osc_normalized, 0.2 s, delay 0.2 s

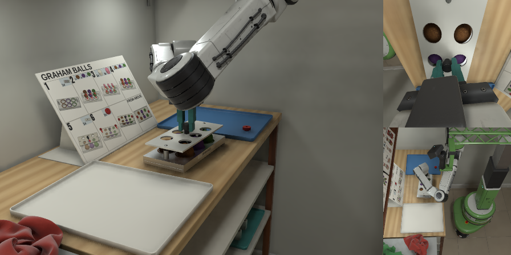R 585 -9 88, 0 0 -100, 99 10 0, 23. Base. Camera 128 958 448, 39 -86 -32, -91 -41 -1

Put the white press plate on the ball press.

[0.002, -0.001, -0.025, 0.000, 0.000, 0.000, 1.00, 0.000, 0.000, 0.000]
